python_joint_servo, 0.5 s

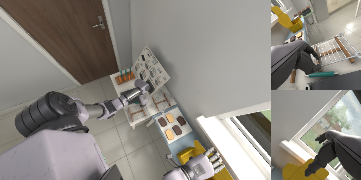R joints -25 3 140 158 40 -165, 427 -211 1128, 62 -24 -74, 75 -7 65, 96, tips 15 -12 123, 26 105 124, 5 106 125, -16 106 122, -40 102 103. L joints 12 8 74 40 -96 -92, 389 251 840, -14 8 -99, 7 100 7, 7, tips 15 -31 124, 22 -62 126, 5 -44 74, -11 -40 66, -27 -38 59. Torso joints 630. Base. Head 55 65. Camera 195 50 1722, 24 35 -90, 82 -57 0
right.servo_j([-0.437, 0.047, 2.444, 2.753, 0.694, -2.882])
right.gripper.move(0.096)
right.move_thumb(0.015, -0.012, 0.123)
right.move_index(0.026, 0.105, 0.124)
right.move_middle(0.005, 0.106, 0.125)
right.move_ring(-0.016, 0.106, 0.122)
right.move_little(-0.040, 0.102, 0.103)
left.servo_j([0.202, 0.138, 1.289, 0.699, -1.680, -1.612])
left.gripper.move(0.007)
left.move_thumb(0.015, -0.031, 0.124)
left.move_index(0.022, -0.062, 0.126)
left.move_middle(0.005, -0.044, 0.074)
left.move_ring(-0.011, -0.040, 0.066)
left.move_little(-0.027, -0.038, 0.059)
torso.move(0.630)
base.move(0.000, 0.000, 0.000)
head.move(0.966, 1.127)

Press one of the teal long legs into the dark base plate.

right.servo_j([-0.437, 0.049, 2.444, 2.754, 0.695, -2.881])
left.servo_j([0.241, 0.123, 1.196, 0.684, -1.696, -1.696])
left.move_index(0.022, -0.063, 0.126)
head.move(0.963, 1.127)
